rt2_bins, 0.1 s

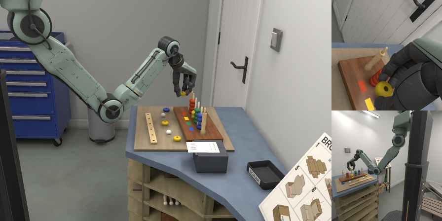R 626 302 985, 1 0 -100, 76 65 1, 25, tips 20 33 148, 31 77 150, 8 78 150, -13 50 69. Base. Camera 391 -1043 1474, 11 91 -39, 99 -10 4

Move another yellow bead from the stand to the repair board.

0 113 131 115 128 128 128 232 128 128 128 128 128 128 128 128 128 128 130 127 128 128 128
